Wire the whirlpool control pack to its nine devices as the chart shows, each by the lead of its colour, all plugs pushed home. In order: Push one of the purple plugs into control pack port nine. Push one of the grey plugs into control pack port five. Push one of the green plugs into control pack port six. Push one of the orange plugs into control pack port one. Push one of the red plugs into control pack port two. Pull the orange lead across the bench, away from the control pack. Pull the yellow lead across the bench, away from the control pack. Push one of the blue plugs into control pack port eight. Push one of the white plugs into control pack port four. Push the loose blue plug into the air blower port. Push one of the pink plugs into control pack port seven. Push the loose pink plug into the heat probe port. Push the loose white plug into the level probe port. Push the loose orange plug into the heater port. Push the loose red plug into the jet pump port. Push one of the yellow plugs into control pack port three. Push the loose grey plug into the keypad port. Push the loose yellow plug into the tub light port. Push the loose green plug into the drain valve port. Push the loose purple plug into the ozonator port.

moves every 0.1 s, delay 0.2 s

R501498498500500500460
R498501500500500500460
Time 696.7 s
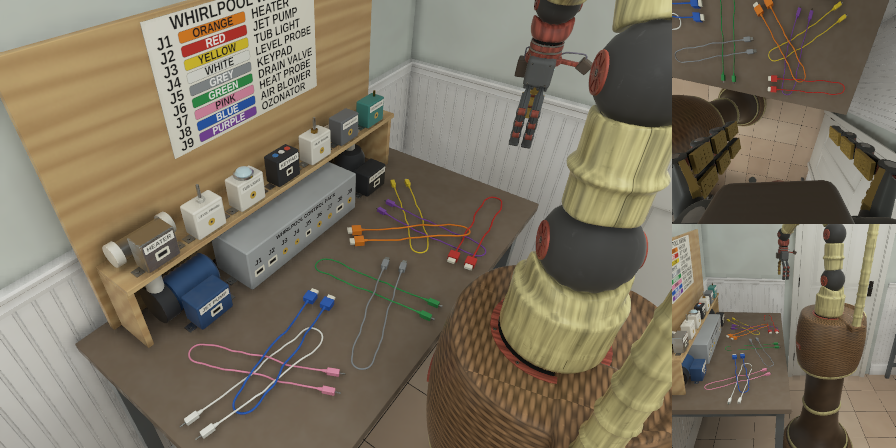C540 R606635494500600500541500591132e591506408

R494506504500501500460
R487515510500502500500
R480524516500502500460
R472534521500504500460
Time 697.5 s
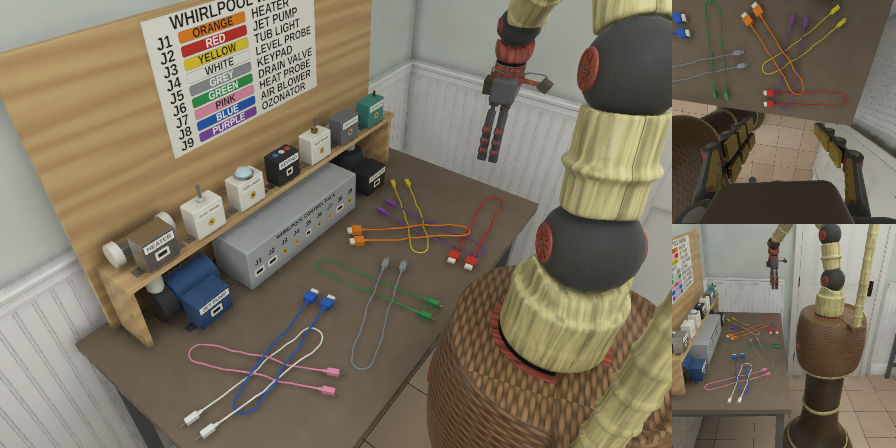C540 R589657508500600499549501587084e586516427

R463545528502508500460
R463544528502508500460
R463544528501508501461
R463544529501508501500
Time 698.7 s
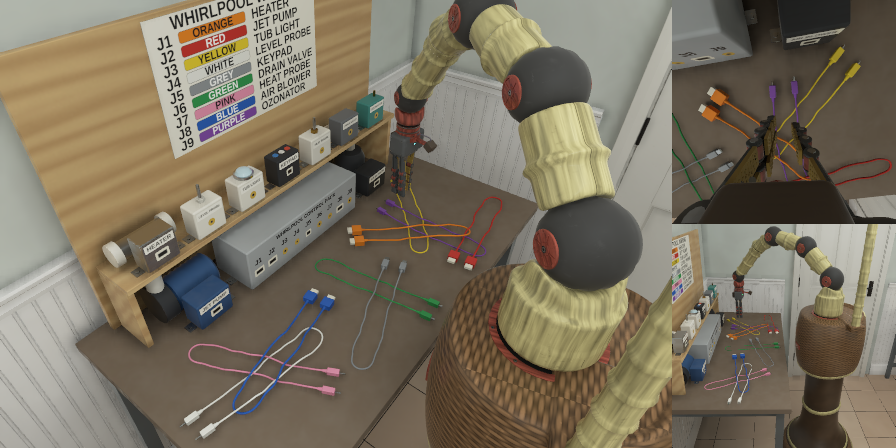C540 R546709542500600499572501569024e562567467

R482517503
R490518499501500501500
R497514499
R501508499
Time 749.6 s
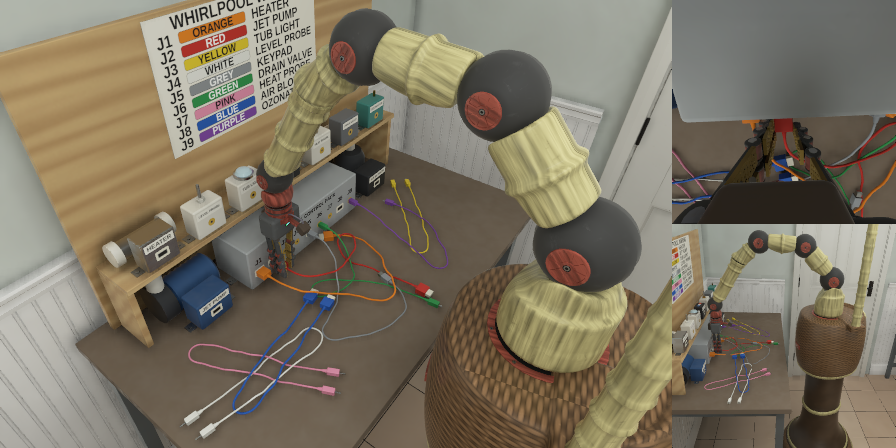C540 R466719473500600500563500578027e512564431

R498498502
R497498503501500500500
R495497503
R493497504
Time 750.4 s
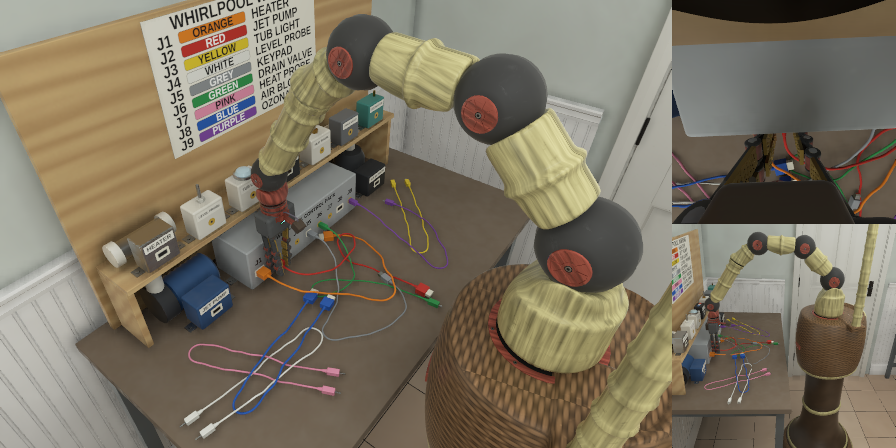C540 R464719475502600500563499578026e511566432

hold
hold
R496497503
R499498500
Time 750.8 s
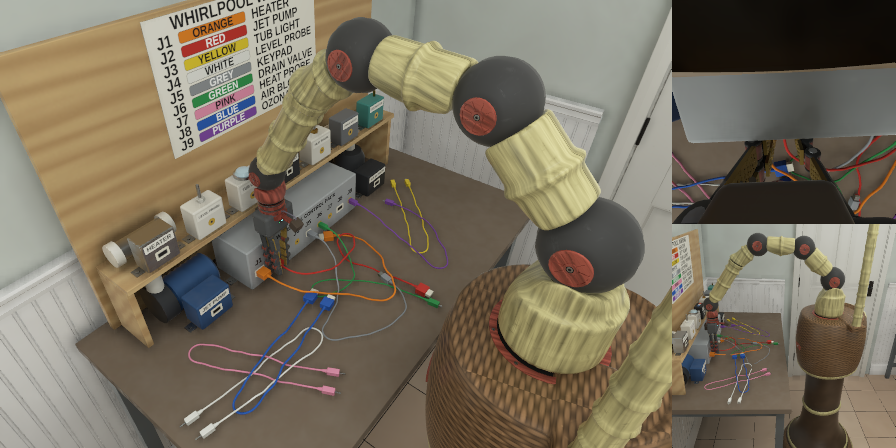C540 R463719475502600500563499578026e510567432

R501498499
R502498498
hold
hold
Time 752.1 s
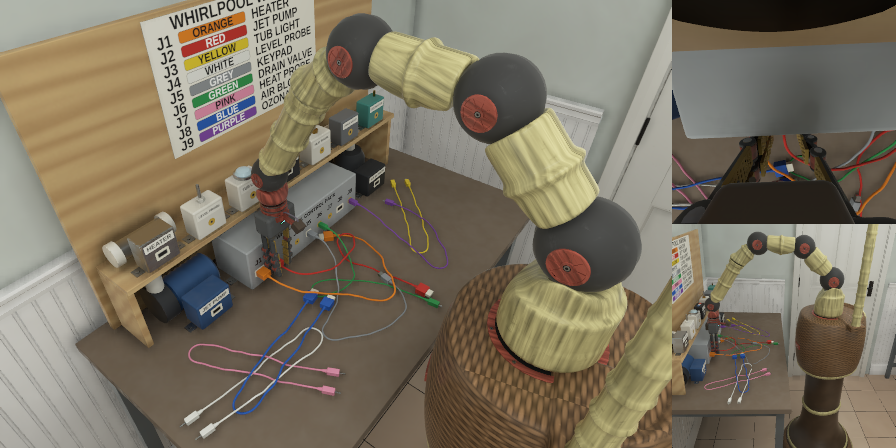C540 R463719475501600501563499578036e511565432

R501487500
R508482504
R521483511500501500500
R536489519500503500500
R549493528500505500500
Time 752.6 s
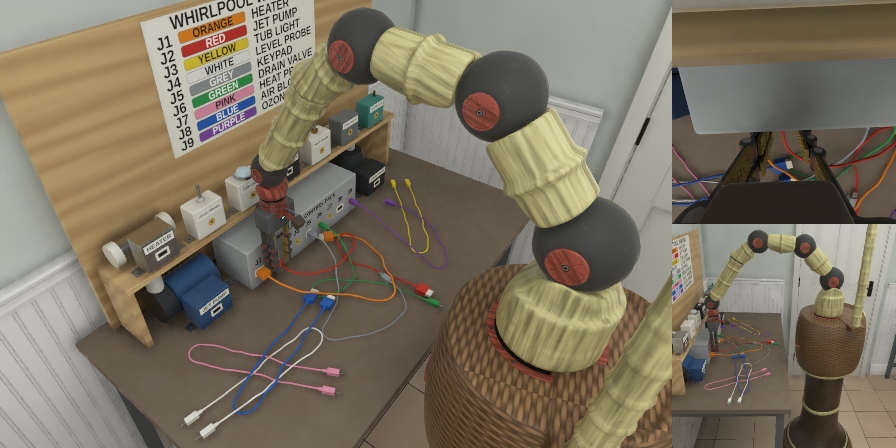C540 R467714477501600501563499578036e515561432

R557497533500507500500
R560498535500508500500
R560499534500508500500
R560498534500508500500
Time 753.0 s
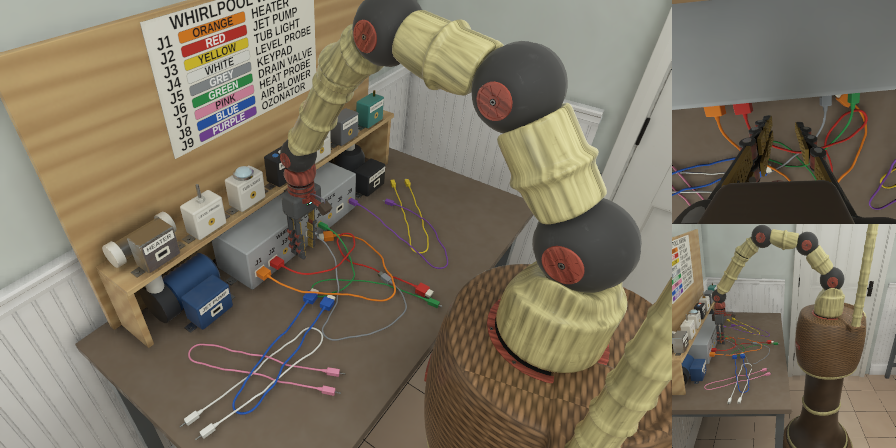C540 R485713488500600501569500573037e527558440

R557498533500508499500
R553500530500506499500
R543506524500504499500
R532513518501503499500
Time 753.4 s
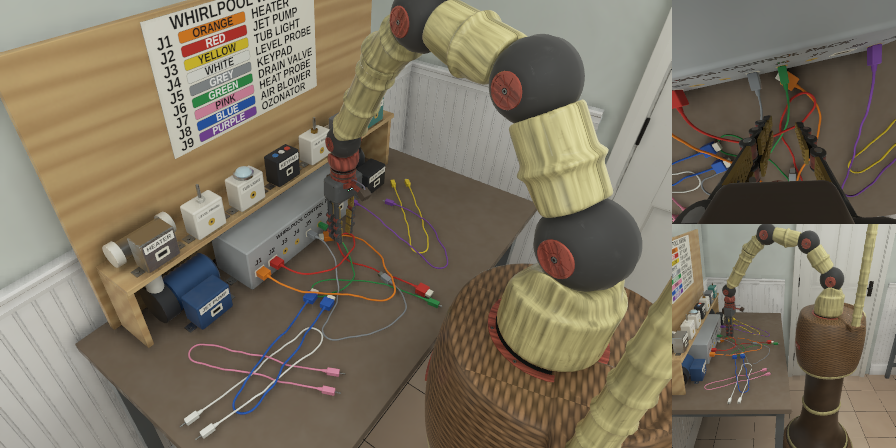C540 R512713504499600500577501564037e541557449

R519516511
R509516504
R502510500
hold
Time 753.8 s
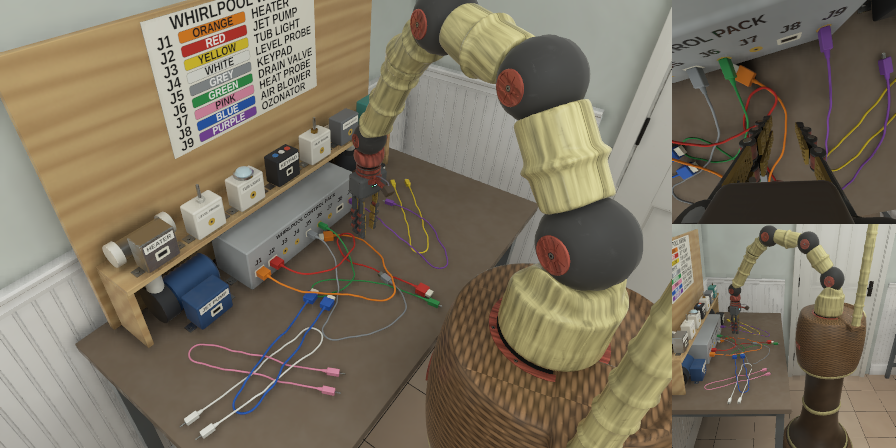C540 R521719509500600500578500562037e545563454

hold
R501498498
hold
hold
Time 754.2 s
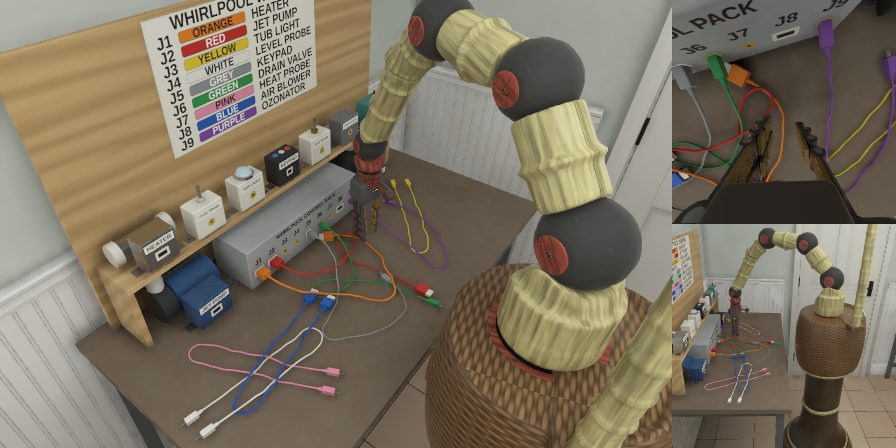C540 R521721509500600500578499562037e545563454

R500503499500500500478
R499507499
R499510498499499501500
R499510499
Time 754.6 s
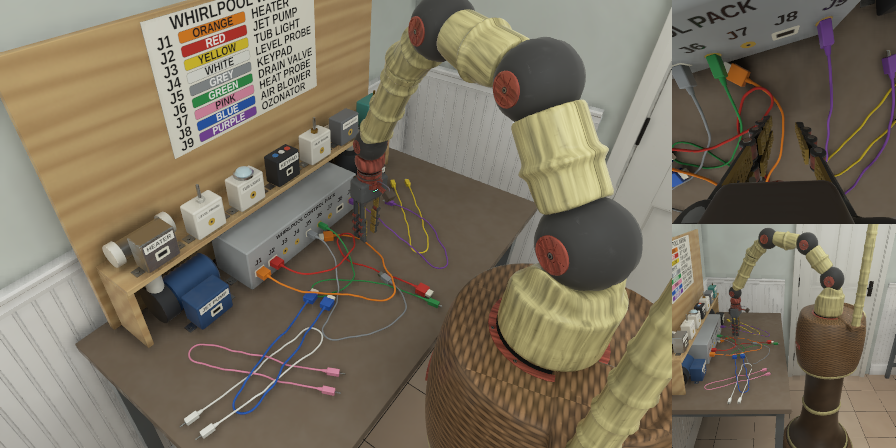C540 R521723509501600500578500562036e545565455

R501511499
R501510499
R501508499
R500506498
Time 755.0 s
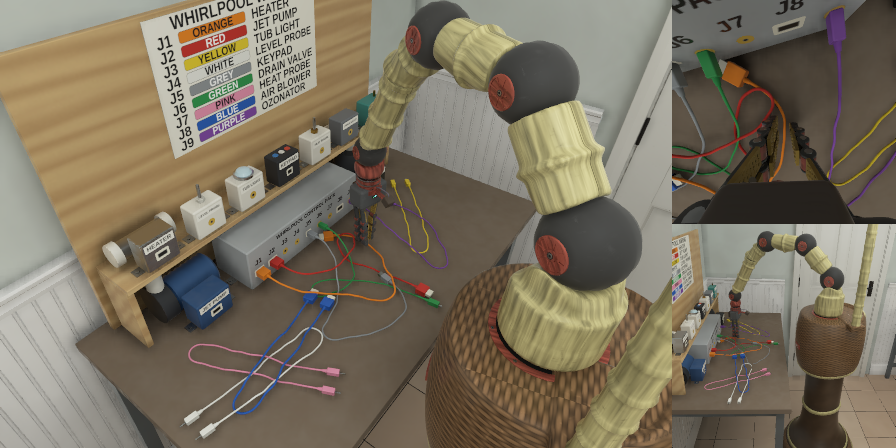C540 R521727509500600499578501563015e544569457

R500503499
hold
hold
R500501499500500500493
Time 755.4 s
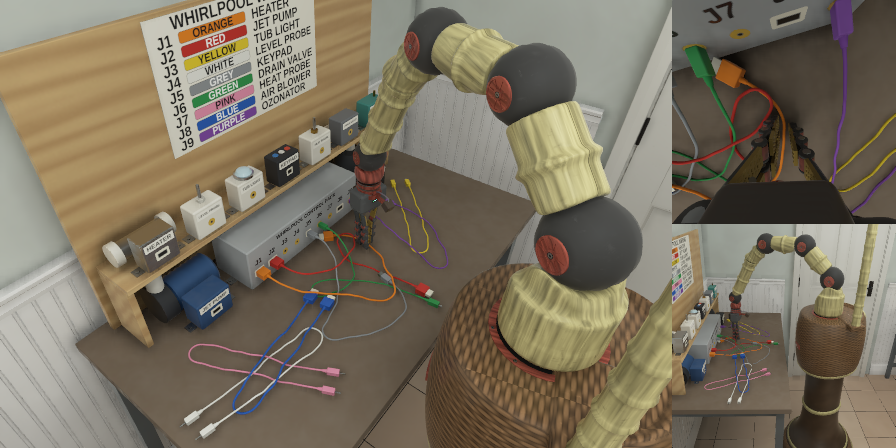C540 R521729509500600500578501563014e544571457

R500501499500500500493
R500501499500500500493
hold
R500501498500500500488
hold
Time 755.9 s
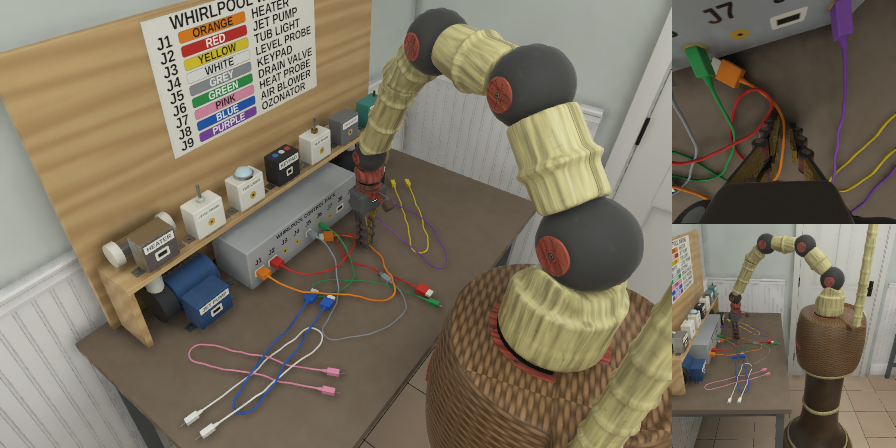C540 R521730509500600500578500563006e544571457

hold
hold
hold
hold
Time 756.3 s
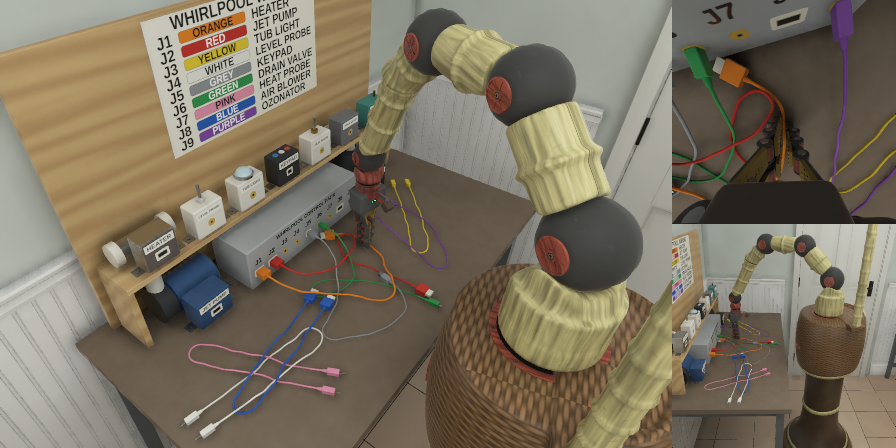C540 R521730509500600500578500563004e544571457

R502495498
R503488497
R511483494500500501500
R524486489500499501500
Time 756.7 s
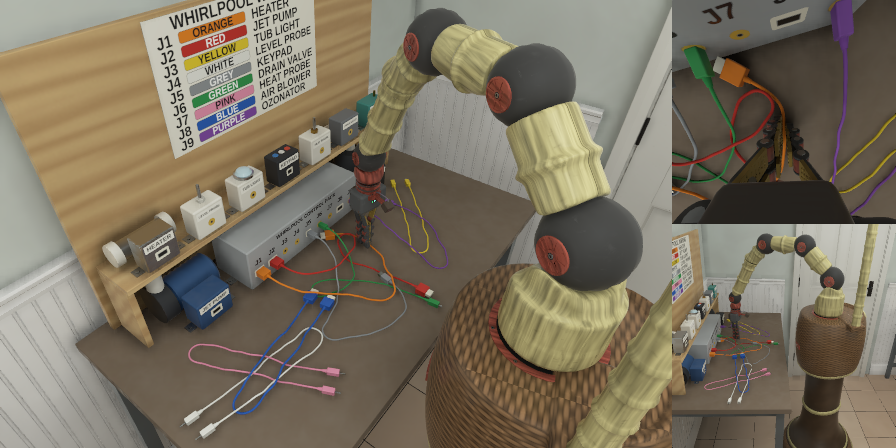C540 R521728509500600500578500563004e544570457

R539493483499498500500
R548497480500496500500
R552498476500495500500
R553498472500494499500
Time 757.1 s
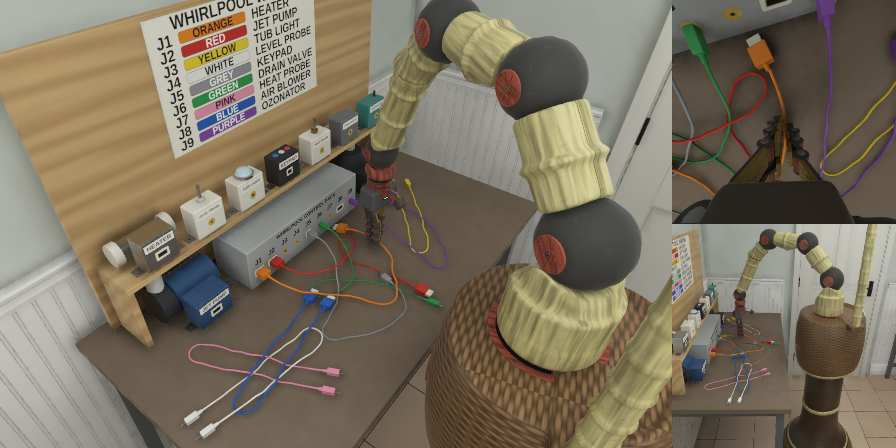C540 R532725504499600499577501564004e553563456

R551498468500494499500
R549499465500494499500
R546499464500495499500
R544499465500495499500
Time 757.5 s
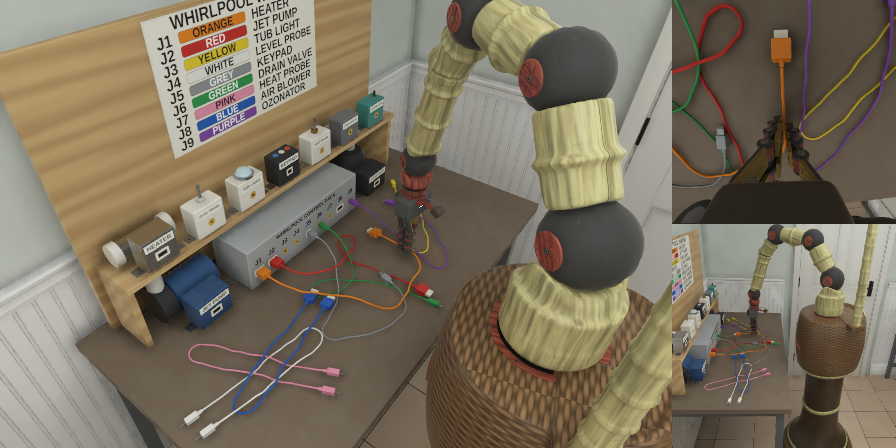C540 R553725493499600500571501570004e565557453

R539501469500496499500
R533504475
R523508482499499499500
R513510489
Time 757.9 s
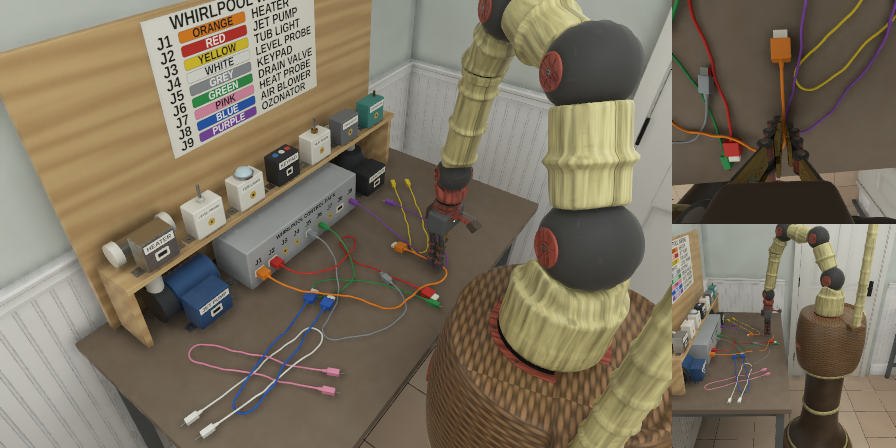C540 R570725479499600500567500575004e575555451

R505507495
hold
R501499498
hold
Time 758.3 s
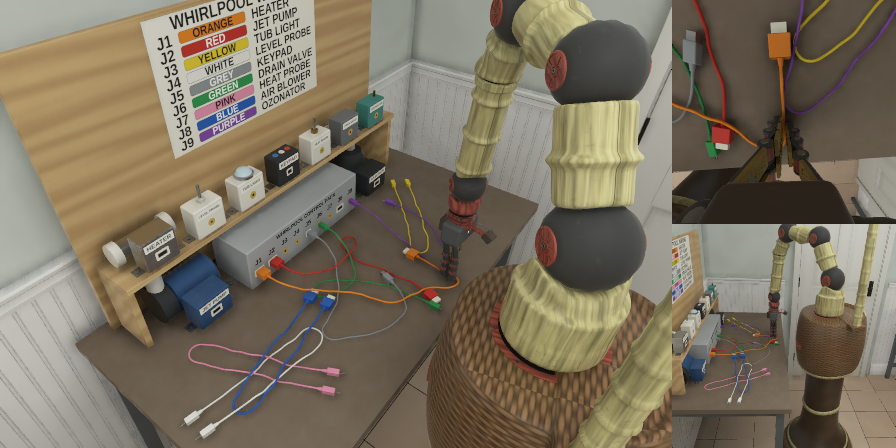C540 R575729476500600499566501575004e577557452

hold
hold
hold
R500499499500500500518
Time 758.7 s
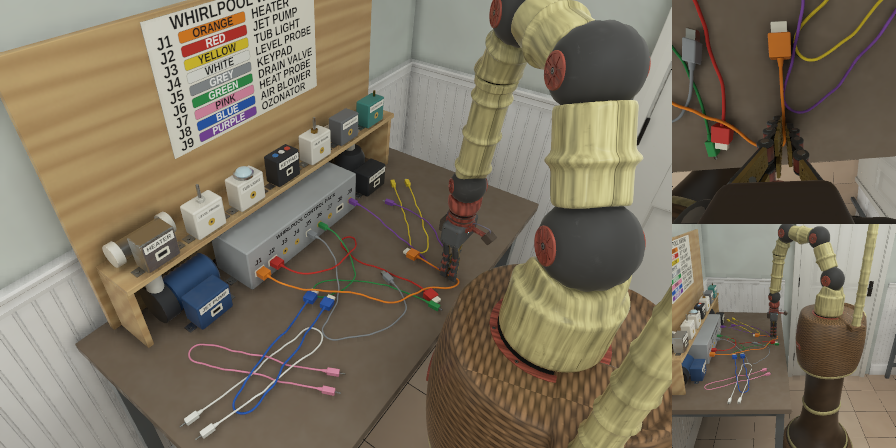C540 R575729475500600499566500575004e577557452

hold
hold
hold
hold
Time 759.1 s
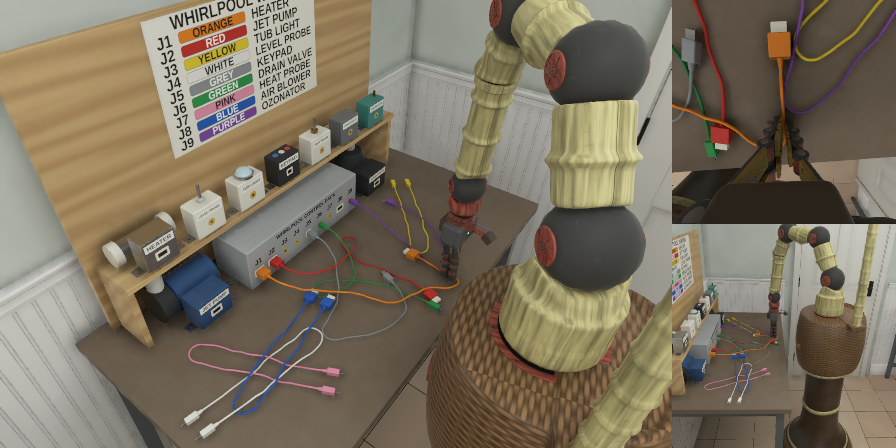C540 R575729475500600499566501575004e577557452

hold
hold
hold
R499499499
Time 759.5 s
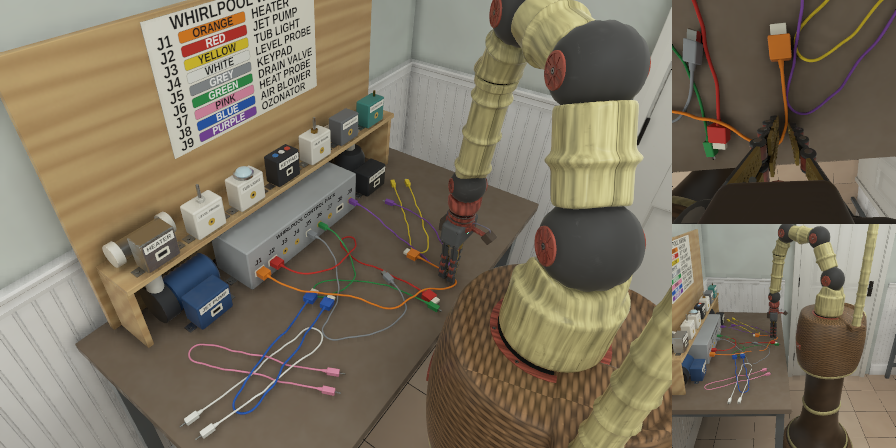C540 R575729475500600500566500575021e577557452

R494498504
R488496509
R485487511
R486477509
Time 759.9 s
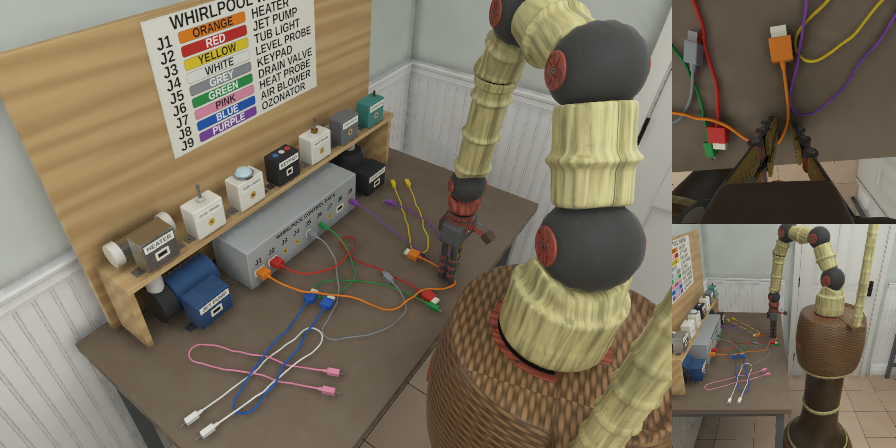C540 R573729477500600499566500575022e575557453

R492468505
R498465500
R501470499
R501480498
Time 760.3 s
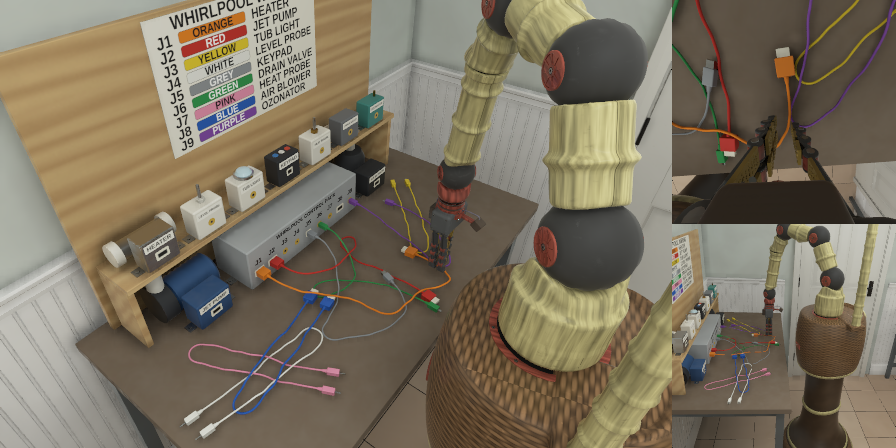C540 R569720480500600500566500575022e573548448

R500490499
hold
hold
hold
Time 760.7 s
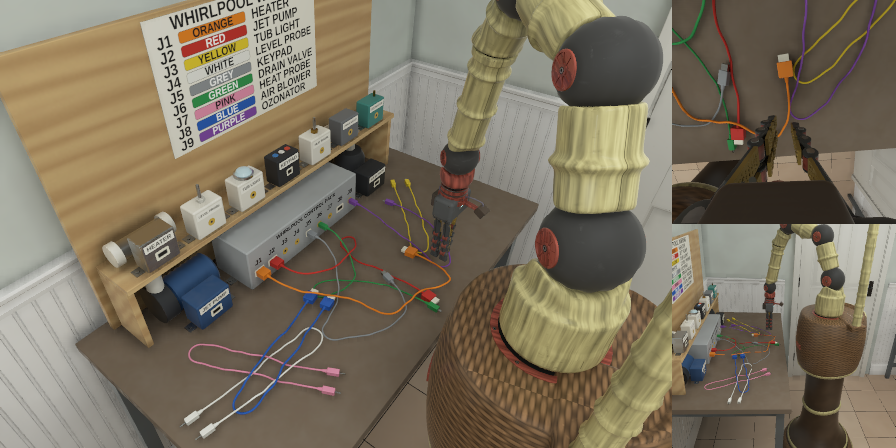C540 R569713480500600500566500575022e573544445

R500498505501500500493
R499498513
R496498526500501500500
R494498537
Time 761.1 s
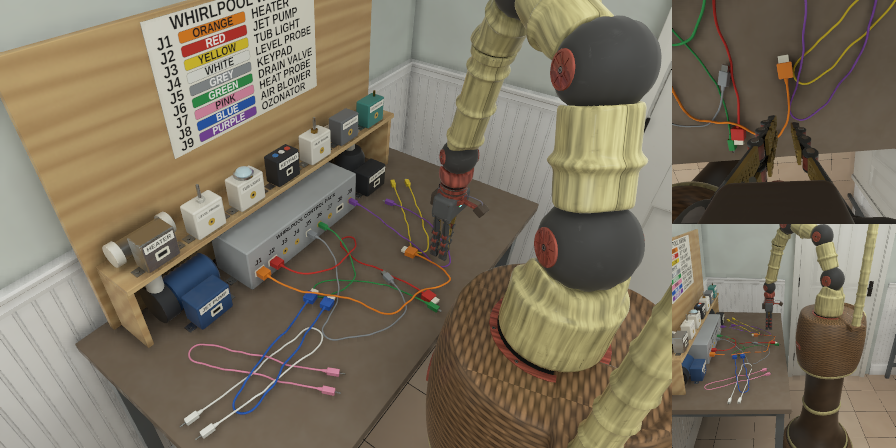C540 R568713483500600500566500575022e573545446

R492499549500502500500
R491498557501503500500
R490498561501504500500
R490497561501504501500
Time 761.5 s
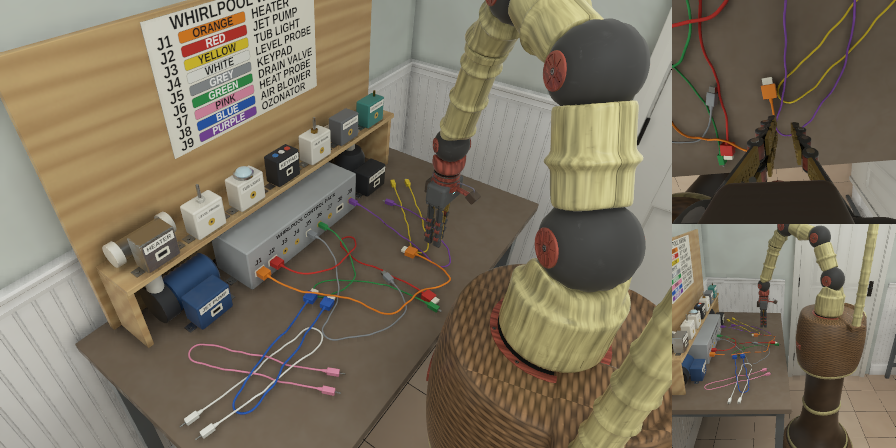C540 R566713499500600499568501574022e572551453

R490498560501503501500
R491498559502503500500
R491501553
R492504545502502500500
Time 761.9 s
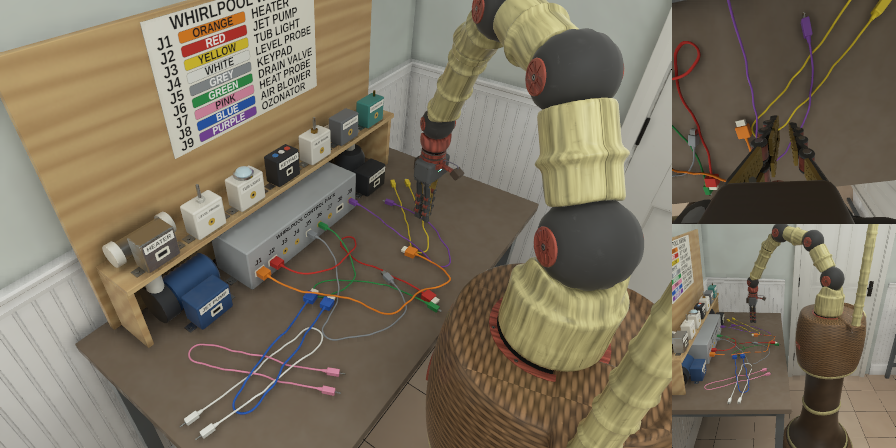C540 R562713528500600499572501570015e571562462

R495510532
R497515521
R499515509
R500511503
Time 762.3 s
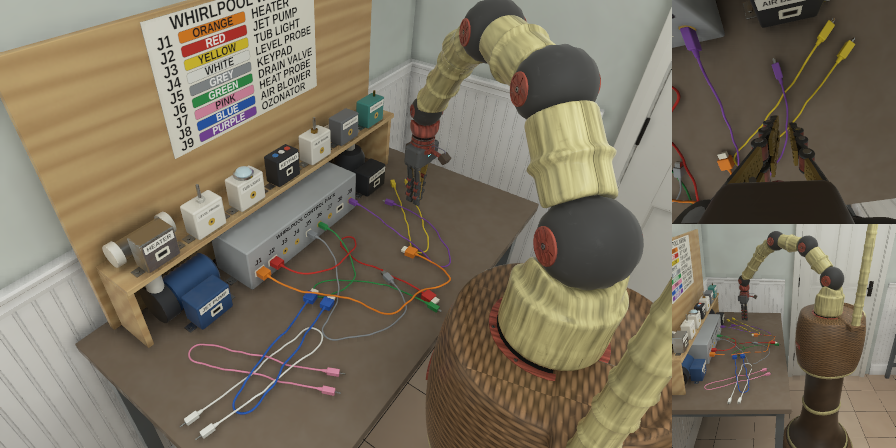C540 R559717543500600499573500568015e569573468

R500505499
hold
hold
hold
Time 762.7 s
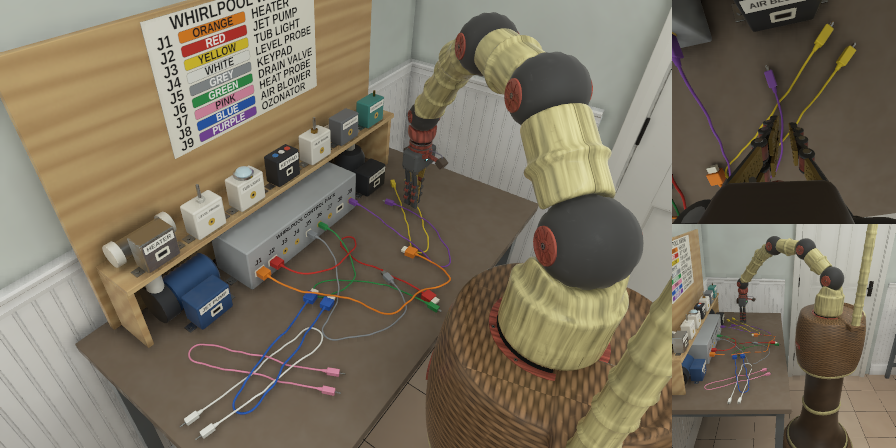C540 R559721544500600500573500568015e569577469

R500502499
R499507498499499500500
R499510497
R499510498
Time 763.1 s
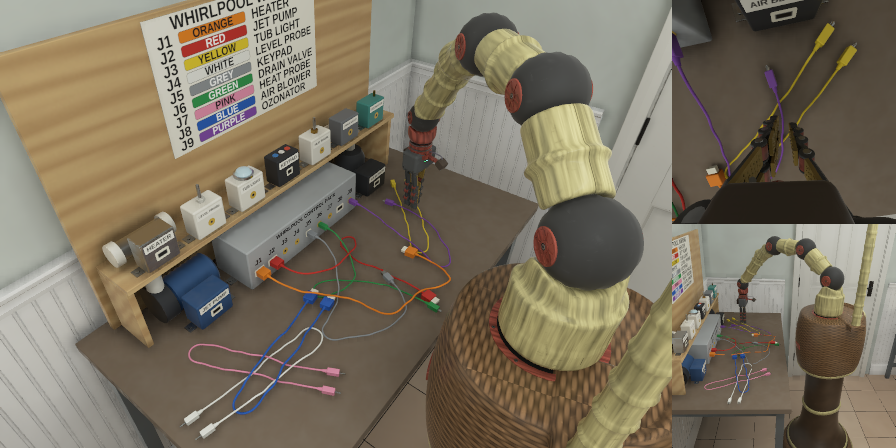C540 R559722544500600501573500568015e569578470

R500510499
R500510498
R501508498
R501505499
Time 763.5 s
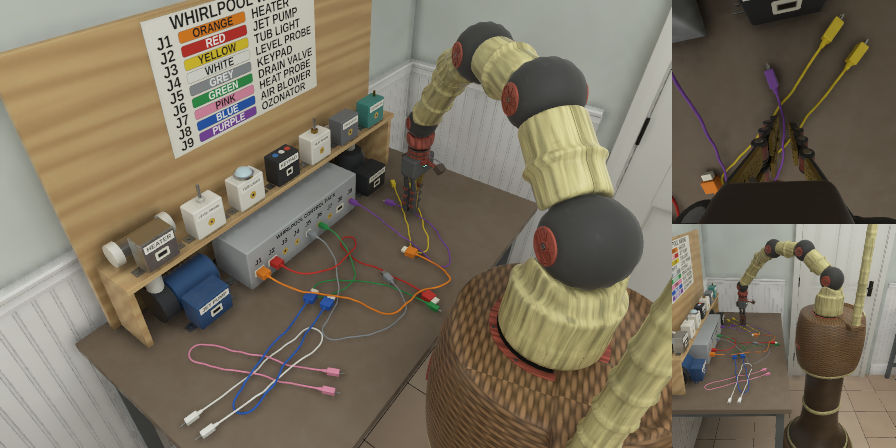C540 R558728544500600499572500569015e569582471

R501503498
hold
hold
R501503499500500500485
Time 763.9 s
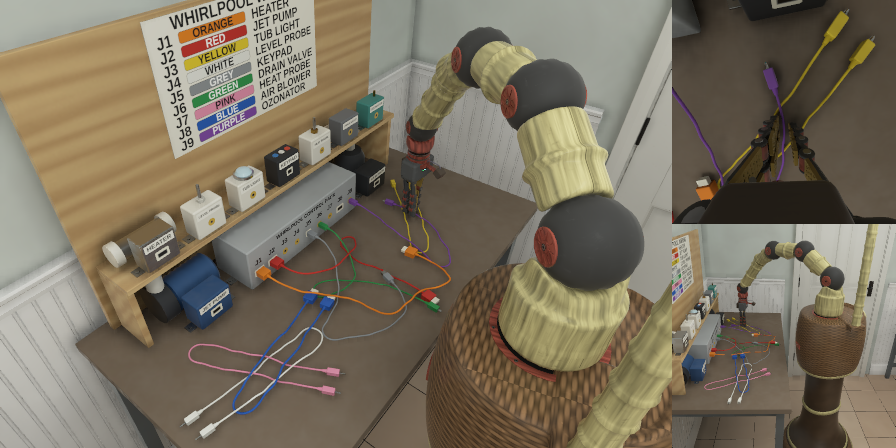C540 R558729544500600500572500569015e569583471

hold
hold
hold
hold
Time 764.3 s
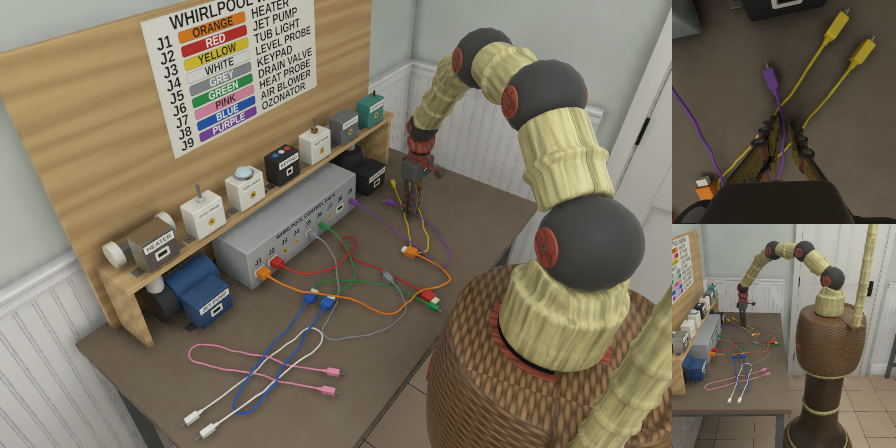C540 R558729544499600500572501569015e569584471

hold
hold
hold
hold
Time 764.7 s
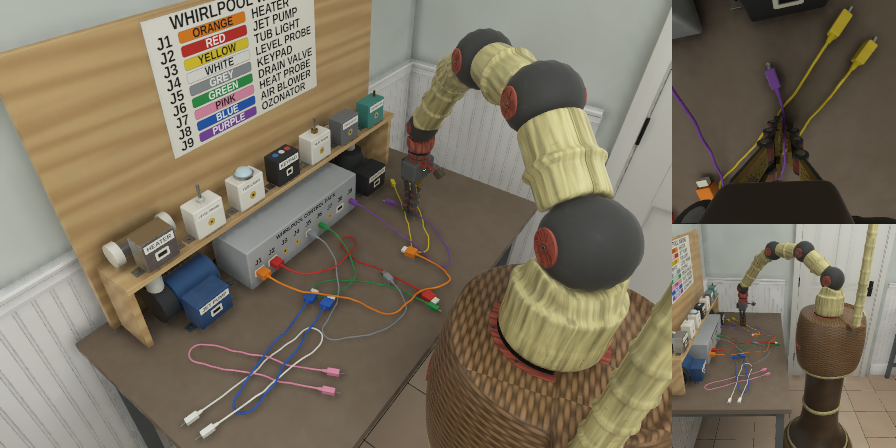C540 R558729544499600500572501569003e569584471

hold
R504500496
R510497493500500499500
R520495486500497499500
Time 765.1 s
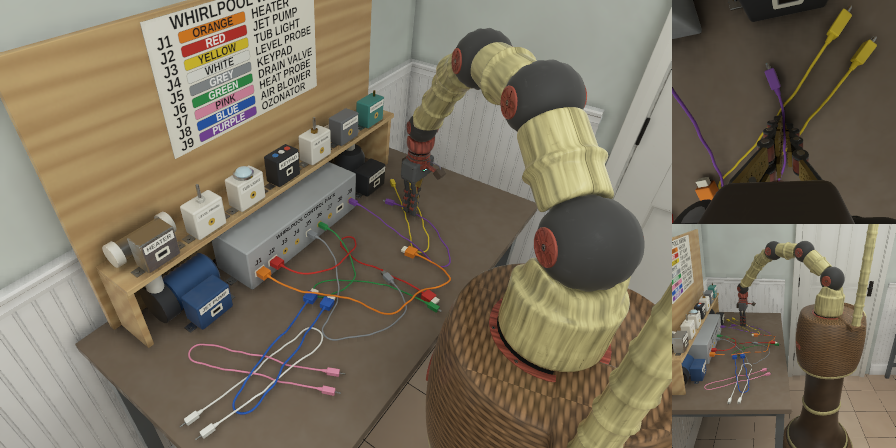C540 R558729544499600500572501569003e569583471

R530495479500494500500
R538496474500490500500
R543497472500487500500
R545497472499484499500
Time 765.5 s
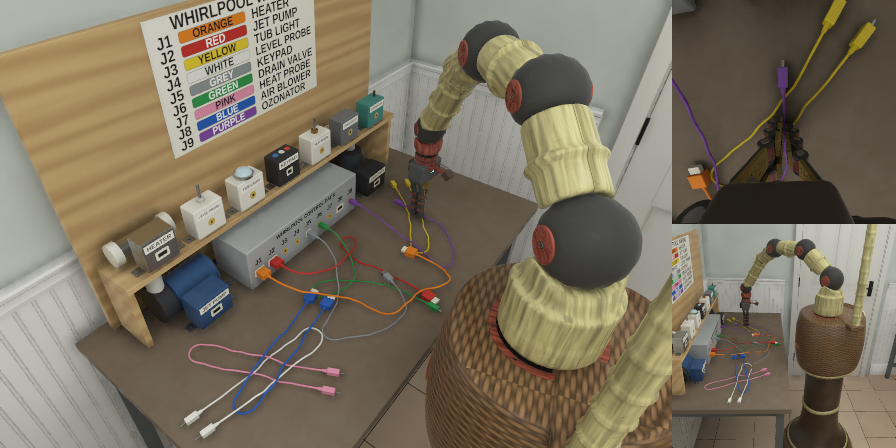C540 R567728538499600500568501573003e575577469

R546494474499482499500
R544486481500481499500
R542476490500481500500
R540468500500480500500
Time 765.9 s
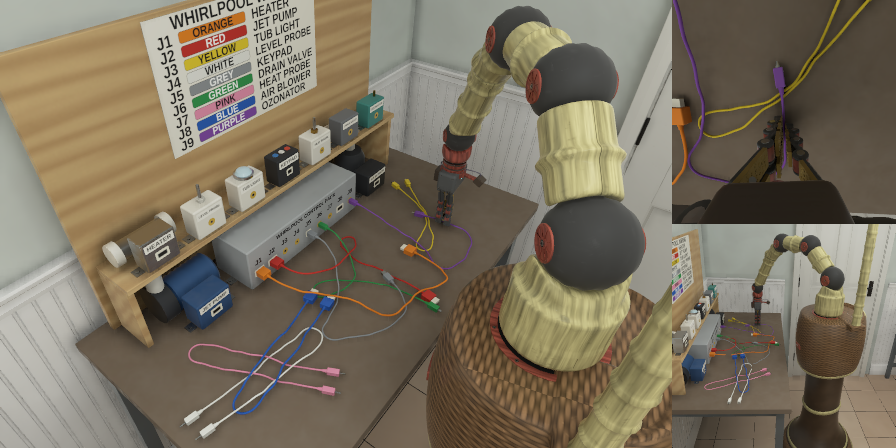C540 R585727528499600500549500587003e586570466

R538465507499480499500
R539469513499481499500
R543478518500482499500
R545490521500484500500
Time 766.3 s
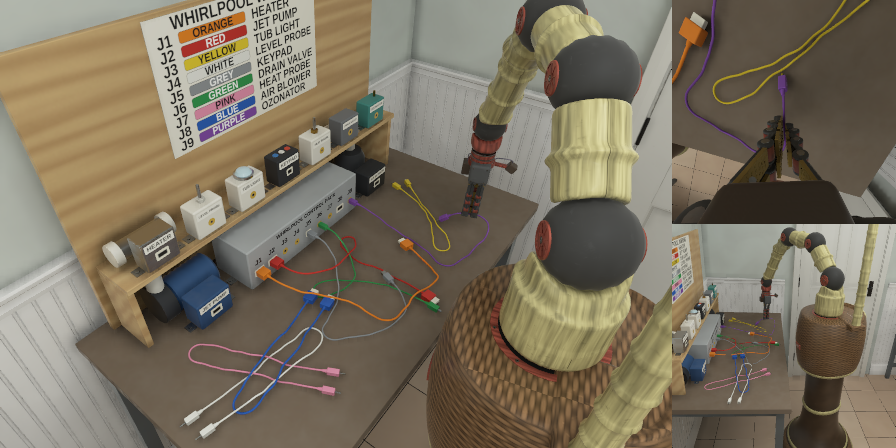C540 R603714529500600500520500598003e595563463

R545500522500486500500
R538512520500490500500
R529523514501494499500
R517530508501497499500
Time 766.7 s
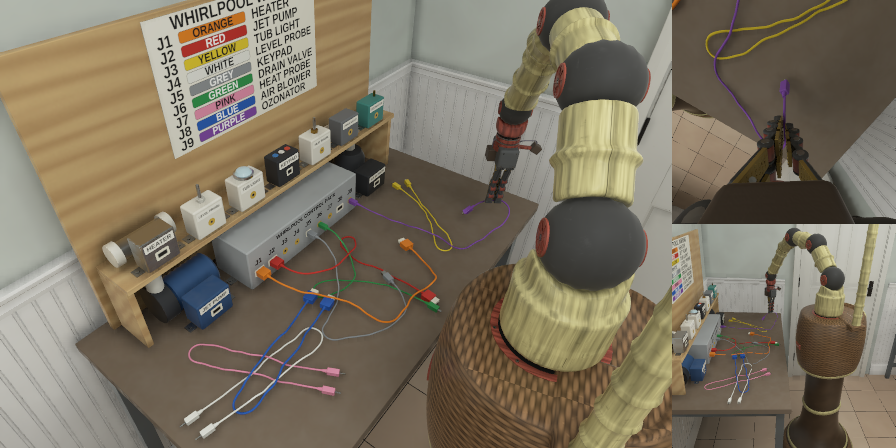C540 R621714538499600499500501600003e605570465

R507531502
R501525500
R499518499
R499509499
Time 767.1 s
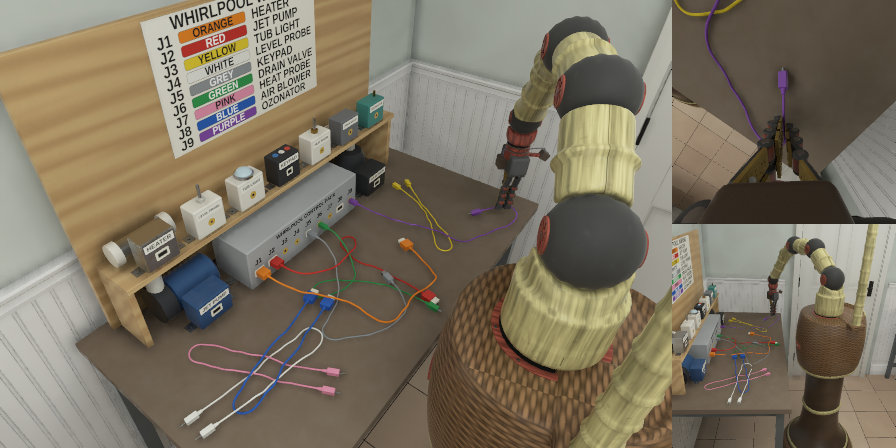C540 R626725540500600498497502600003e608581469

R500503498
hold
hold
hold
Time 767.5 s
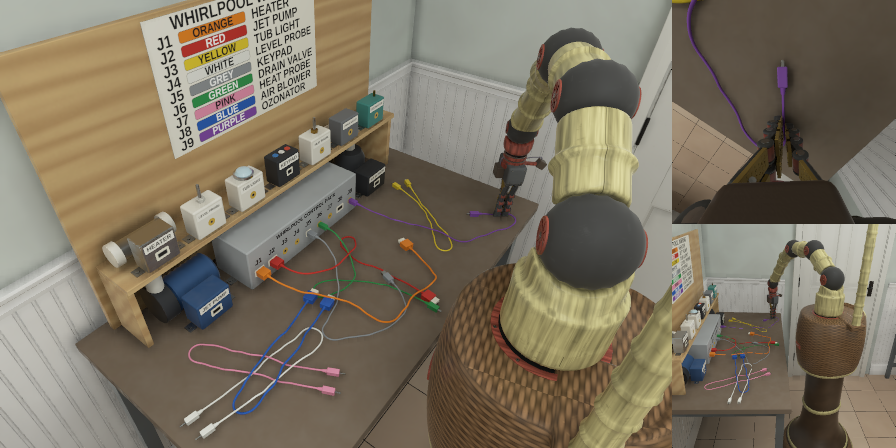C540 R626729540500600499497501600003e608583469

R500499499501500500519
hold
hold
hold
hold
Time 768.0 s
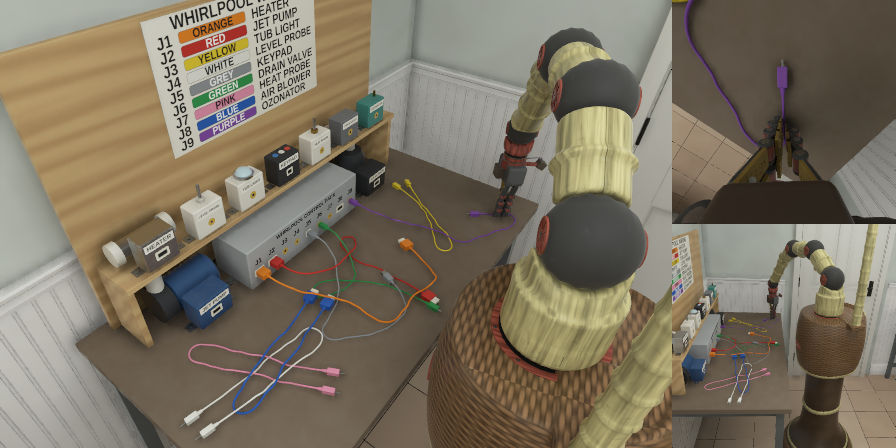C540 R625729540500600500497500600003e608583469

hold
hold
hold
R497498496
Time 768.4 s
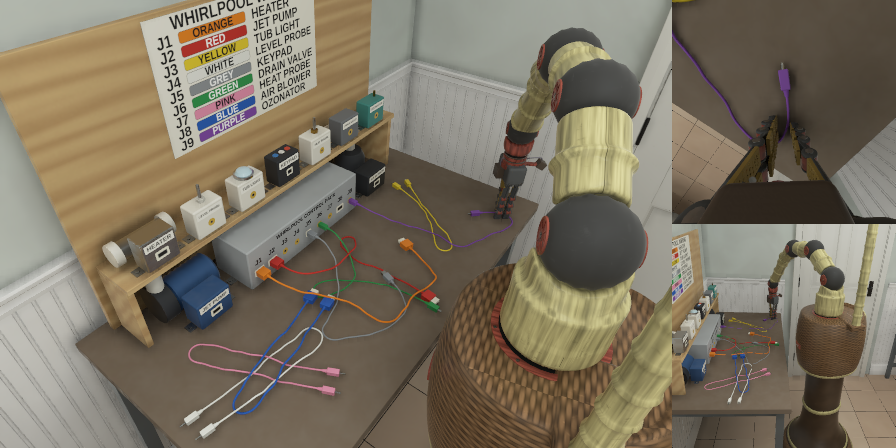C540 R625729540500600500497500600022e608583469

R490496492
R484490489
R483481489
R487472492
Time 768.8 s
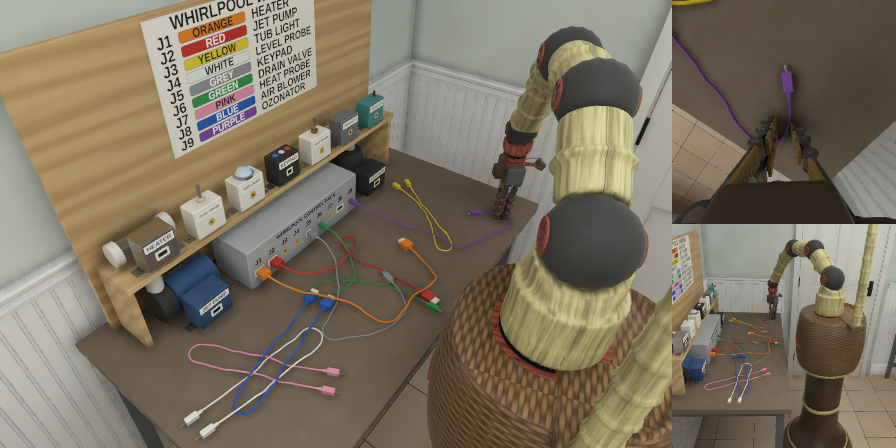C540 R623729539500600500497500600022e606580468

R494465495
R499467498
R501475499
R501485498
